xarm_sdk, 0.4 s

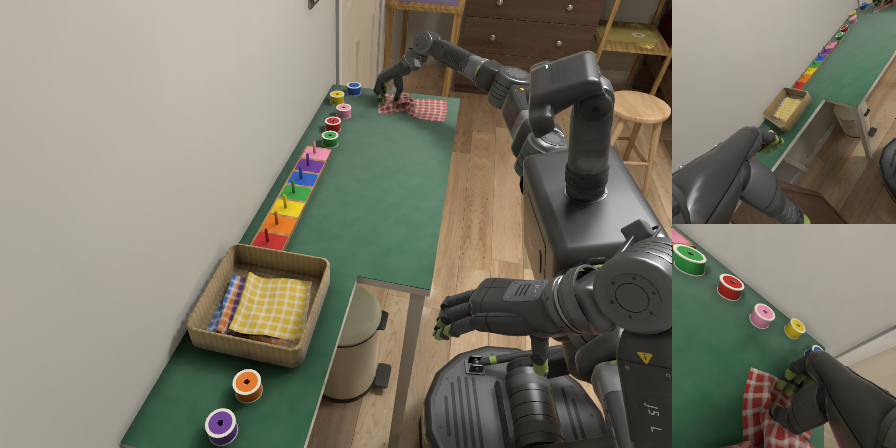R 414 -769 835, 0 0 -100, 98 -18 0, 20, tips 15 29 124, 21 64 125, 4 64 125, -12 64 122, -27 67 109. L 285 334 1084, 0 0 -100, -86 52 0, 96, tips 15 12 123, 21 -106 124, 4 -106 125, -13 -107 122, -28 -104 102. Base. Camera 446 702 1598, 7 -74 -67, -100 -9 -1
right.set_servo_cartesian([414.4, -768.7, 834.9, -180.0, 0.0, 79.7])
right.set_gripper_position(174)
right.move_thumb(14.8, 29.3, 124.3)
right.move_index(20.9, 63.9, 125.3)
right.move_middle(3.8, 63.9, 125.4)
right.move_ring(-12.1, 64.3, 121.7)
right.move_little(-27.2, 66.5, 109.4)
left.set_servo_cartesian([285.4, 333.8, 1083.8, -180.0, -0.1, -121.1])
left.set_gripper_position(850)
left.move_thumb(15.1, 12.0, 123.1)
left.move_index(21.1, -105.7, 124.2)
left.move_middle(4.0, -106.2, 125.3)
left.move_ring(-12.5, -106.9, 121.5)
left.move_little(-28.1, -104.4, 102.2)
base.move(0.0, 0.0, 0.0)

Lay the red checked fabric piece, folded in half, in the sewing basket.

right.set_servo_cartesian([428.7, -767.3, 833.9, -179.9, 0.0, 79.7])
right.set_gripper_position(176)
right.move_thumb(14.9, 29.2, 124.3)
right.move_index(20.9, 64.0, 125.3)
right.move_middle(3.9, 64.1, 125.5)
right.move_ring(-12.1, 64.4, 121.7)
right.move_little(-27.1, 66.6, 109.4)
left.set_servo_cartesian([285.3, 333.8, 1083.8, -180.0, -0.3, -121.1])
